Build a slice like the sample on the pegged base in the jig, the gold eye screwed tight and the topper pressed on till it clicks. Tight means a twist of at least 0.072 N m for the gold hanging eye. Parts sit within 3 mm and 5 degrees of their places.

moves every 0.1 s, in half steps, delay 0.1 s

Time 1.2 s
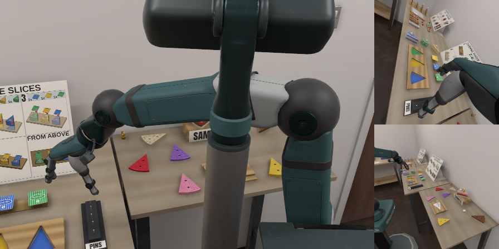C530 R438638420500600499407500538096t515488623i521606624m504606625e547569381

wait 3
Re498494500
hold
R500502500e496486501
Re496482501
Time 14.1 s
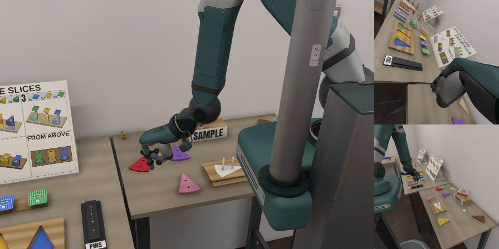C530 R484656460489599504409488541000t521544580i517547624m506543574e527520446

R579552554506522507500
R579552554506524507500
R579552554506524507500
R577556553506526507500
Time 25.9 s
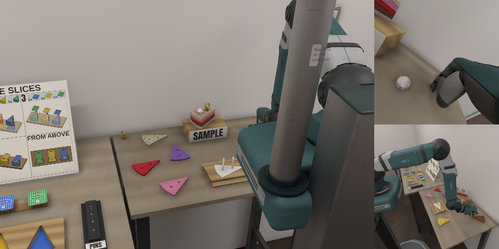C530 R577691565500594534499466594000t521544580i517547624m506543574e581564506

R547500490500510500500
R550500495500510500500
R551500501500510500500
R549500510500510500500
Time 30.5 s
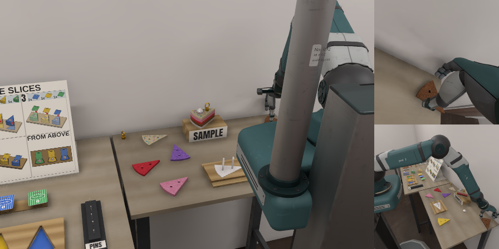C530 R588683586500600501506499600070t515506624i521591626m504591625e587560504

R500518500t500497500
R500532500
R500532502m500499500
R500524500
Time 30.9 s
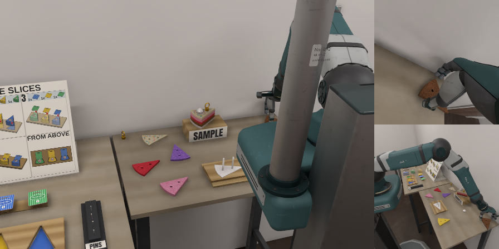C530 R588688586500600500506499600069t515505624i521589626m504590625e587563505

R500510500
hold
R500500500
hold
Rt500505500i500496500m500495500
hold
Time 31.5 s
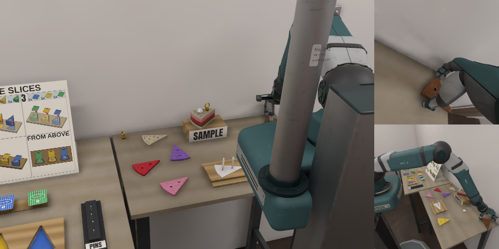C530 R588690586500600501506499600069t515505624i521589626m504589625e587566506

Rt500505500m500495500
Rt500505500i500496500m500495500
Ri500496500m500495500
Rt500504500i500496500m500495500
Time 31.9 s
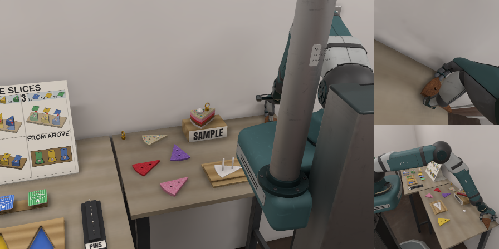C530 R588690586500600501506499600058t515510624i521583626m504582625e587566506

Rt501500500i501500500m500499500
Rt500504500i500499500
Rt500509500i500496500m500498500
Rt500510499i500495499m500497499
Rt500510499i500494499m500496499
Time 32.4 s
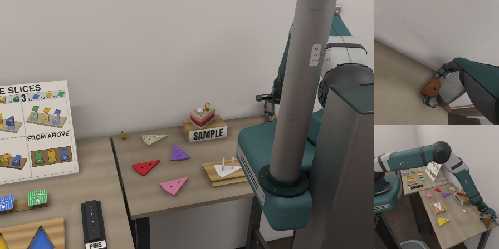C530 R588690586500600501506499600056t515511625i521581626m504583626e587566506

Rm500494499
hold
R500498500
R500488500
R500476498
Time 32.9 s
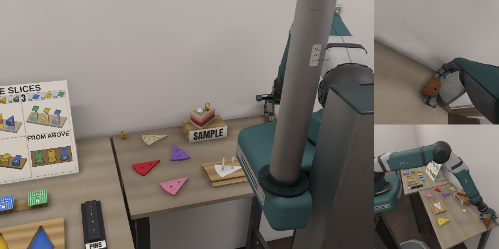C530 R588690586500600501506499600054t515512624i522580625m503582625e587566506

R491462488500498500500
R482454475500496500500
R469454453500494500500
R455458434498492500500
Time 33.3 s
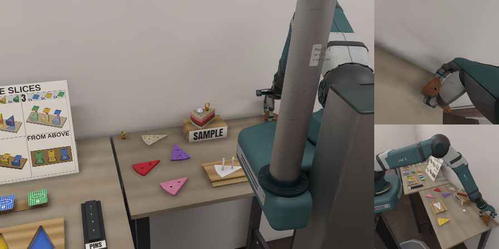C530 R585681582500600501504499600054t515512624i522580625m503582625e585554503

R448460423498490498500
R446462420498488498500
R443468418498488500500
R443476418498488500500
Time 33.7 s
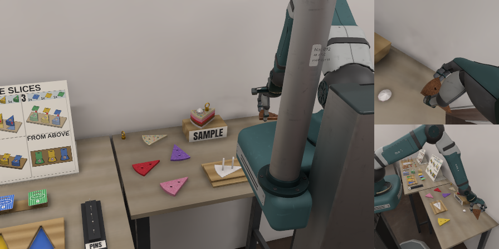C530 R576674567501600501497499600054t515512624i522580625m503582625e581543498

R441484417498486500500
R438490415498484498500t499509499m501494499
R438496415500484498500
R440500415500484500500
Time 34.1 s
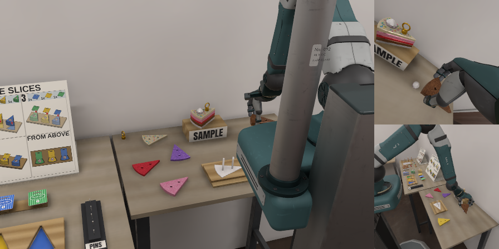C530 R562669547502600501485499599054t515512624i522580625m503582625e572532491

R440502413498482500500
R438502413498480500500
R438504413498478500500
R438506415500478500500
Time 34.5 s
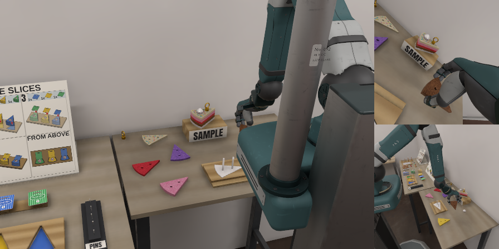C530 R552670530502600501473499596054t515512624i522580625m504582625e566530489

R438508415500476500500
R440508415498476500500
R444508422498478500500
R453508433498480500500
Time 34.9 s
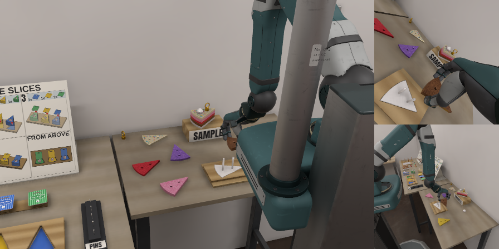C530 R540671512502600502457499590054t515512624i522580625m504582625e555530485

R464506448500484500500
R474504465500488500500
R484502481
hold
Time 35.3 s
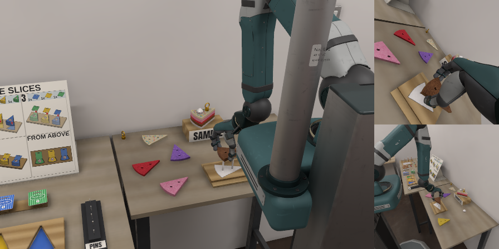C530 R532672500503600502446500584054t515512624i522580625m504582625e546532482

hold
R498500500500500500500
hold
hold
R502506500
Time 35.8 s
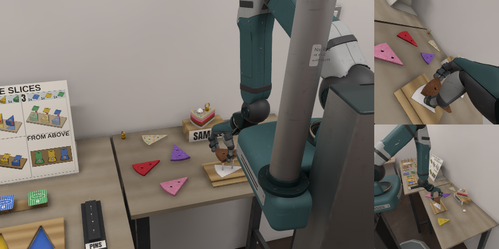C530 R531672500502600502445500584054t515512624i522580625m504582625e546532482

R502512500
R502514502
R500512500
R500510500
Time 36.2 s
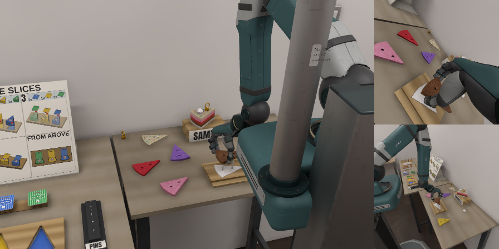C530 R532675500502600502446500584054t515512624i522580625m504582625e545535483

R500514500
R500522500
R500526500
R502528500
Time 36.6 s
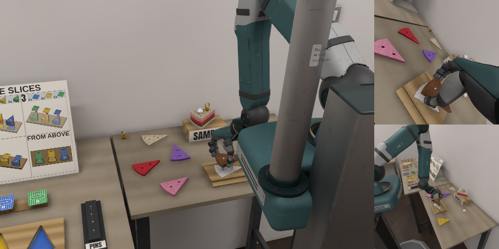C530 R531679500502600502445500584054t515512624i522580625m504582625e544539486

R500530500
R500528500
R500522500
R500512500
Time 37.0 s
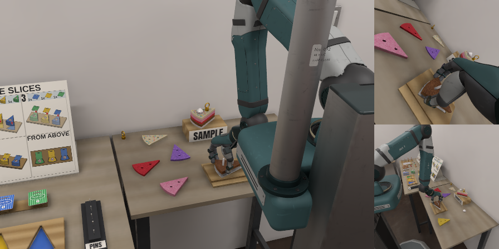C530 R531685500502600502445500584054t515512624i522580625m504582625e542545489

hold
hold
Rt500507500i499497500m501496499
Rt500502500i500499500m500498500
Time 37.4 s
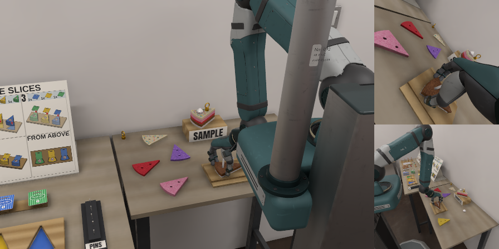C530 R531686500502600502445500584054t515512624i522580625m504582625e542546489

Rt500499500i500501500m500501500
Rt500497500i500503500m500503500
Rt500495500i500506500m500505500
Rt500493500i500509500m500508500
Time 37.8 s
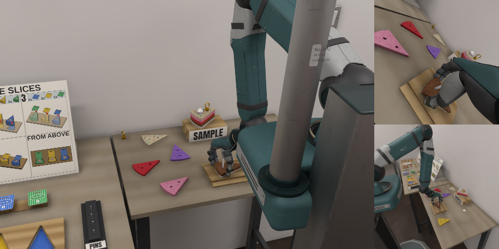C530 R531686500502600502445500584059t515509624i522582625m503584625e542546489

Rt500495500m500505500
Ri499503500m501502500
R500498500t501500500
R500482500
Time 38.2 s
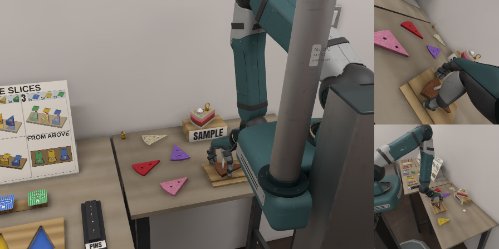C530 R531686500502600502445500584070t515504624i521589625m504590625e542546489

R500464500
R500444500
R496432499502498502500
R473446500512494508500
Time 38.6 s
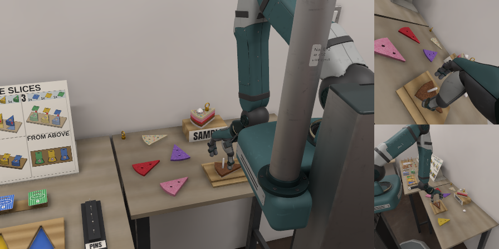C530 R531676500502600502445499584070t515504624i521589625m504590625e544538485

R449470501521488514500
R435486502527486519500
R429490503525486521500
R419492503523484520500
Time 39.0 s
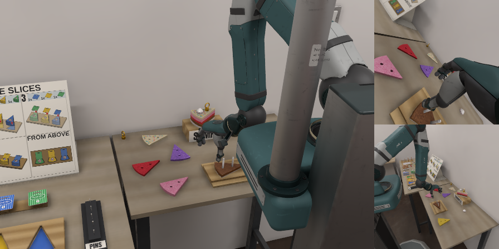C530 R520670501490598517439480577070t515504624i521589625m504590625e540535481

R406496502518482517500
R398500504508482510500
R395502507501482504500
R395510507495484497500
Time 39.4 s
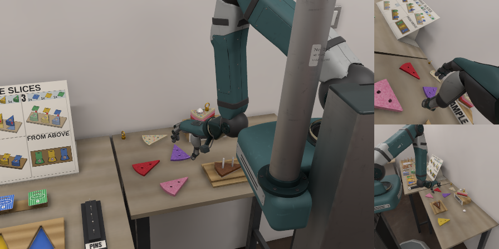C530 R496669502478594524432467565070t515504624i521589625m504590625e529540475

R397520506488486492500
R403534507482488485500
R412542509479490478500
R428542508481492478500
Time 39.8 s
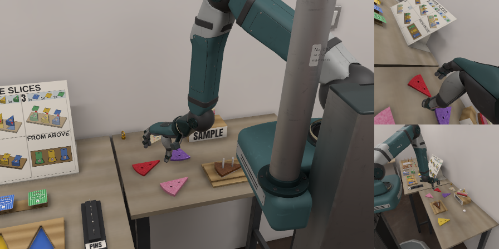C530 R476677504487599511423483562070t515504624i521589625m504590625e522544470

R440536505484494481500
R457528501487496487500
R471518500492498490500
R488508503
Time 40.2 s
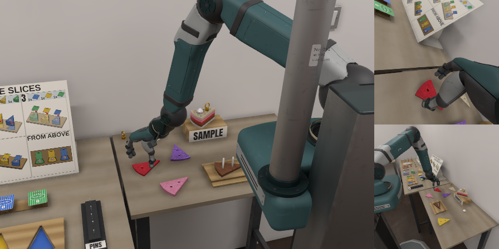C530 R466683504499600501420499560070t515504624i521589625m504590625e518549469

R498502500
R500500500500500500500
hold
hold
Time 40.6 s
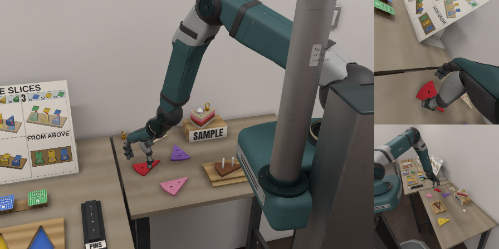C530 R465683504500600501420499560070t515504624i521589625m504590625e518550469

R502512500
R502524500
R500528500
R500526500
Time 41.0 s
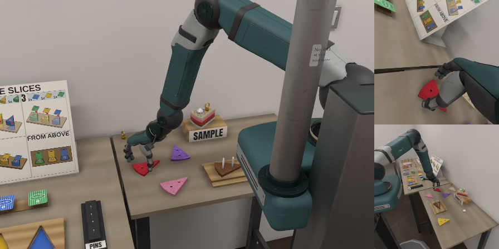C530 R466688504500600501420499560070t515504624i521589625m504590625e517553470

R500520498
R502514500
R500506500
hold
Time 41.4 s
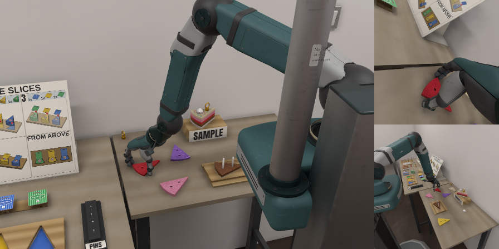C530 R466690504499600501420499560070t515504624i521589625m504589625e517556471

hold
Rt500506500i500494500m500495500
R502500500
Ri500494500
Rt500505500i500495500m500495500
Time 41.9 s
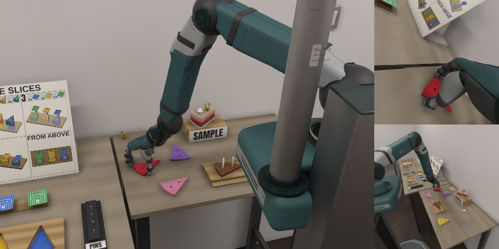C530 R466690504500600501420499560062t515508624i521584625m505586625e517556471

Rt500505500i500495500m500495500
Rt500501500i500495500
Rt500501500i500499500m499500500
Rt500506500i500498500m500499500
Rt500507500
